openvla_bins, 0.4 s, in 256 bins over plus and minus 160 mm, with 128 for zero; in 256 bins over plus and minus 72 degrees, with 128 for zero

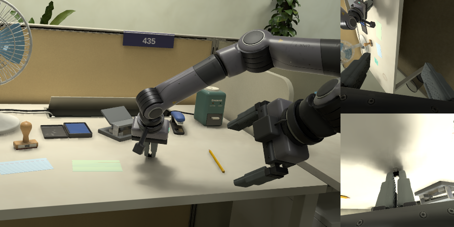R -56 104 1253, -4 62 78, -99 -12 5, 9. L 122 68 766, -56 38 74, 5 90 -43, 94. Camera 466, 10 -96 -27

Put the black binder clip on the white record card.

129 118 126 130 129 129 71 128 128 128 128 128 128 254
